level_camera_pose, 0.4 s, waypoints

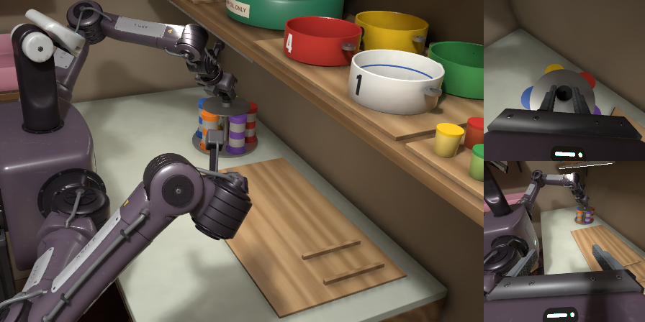R -50 500 797, -22 36 91, 97 0 23, 110. L -11 661 1556, 34 71 62, 87 0 -48, 31. Base. Camera 827, 3 50 87, 100 -5 0
R487625449478536591597500523110 L497665639534571562587500452031 B500500500

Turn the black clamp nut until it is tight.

R487625450 L497665639562571534548500412028
